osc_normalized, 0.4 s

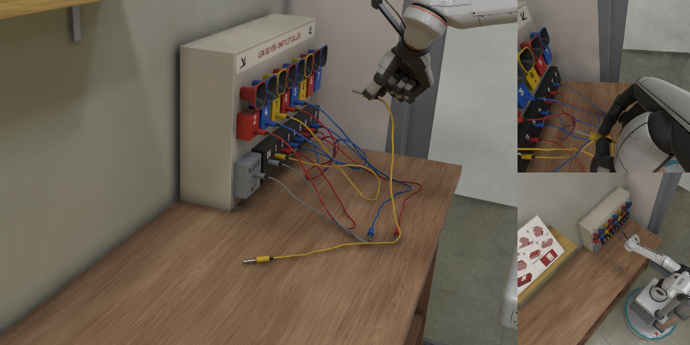R 559 -100 272, 54 2 -84, -19 -97 -15, 0, tips 25 52 155, 28 79 157, 9 64 89, -15 61 80, -31 59 72. Base. Camera 166 1379 684, 39 -84 -37, -90 -43 4

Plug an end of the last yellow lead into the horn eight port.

[0.243, -0.504, -0.107, 0.036, 0.047, 0.195, 1.00, 0.000, 0.000, 0.000, 0.000, 0.000, 0.000, 0.000, 0.000, 0.000, 0.000, 0.000, 0.000, 0.000, 0.000, 0.000, 0.000, 0.000, 0.000]
